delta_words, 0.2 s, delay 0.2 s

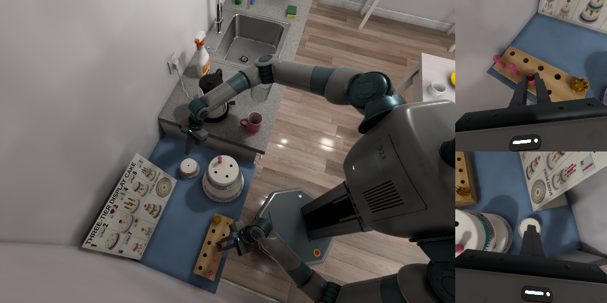R -173 988 453, -28 90 -34, -77 0 64, 0. L -11 1105 34, -61 76 -21, -33 0 95, 18. Base. Camera 1196, 2 91 42, 100 -2 0

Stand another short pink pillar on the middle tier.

R right 0 open 1 L up 24 tipaway 0 close 8 B500500500
